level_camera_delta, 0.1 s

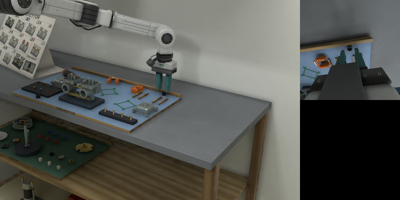R 73 657 1669, 0 100 0, 85 0 -52, 30. Base. Camera 705, 1 39 92, 100 -2 0

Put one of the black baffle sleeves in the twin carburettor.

R500510501 B500500500
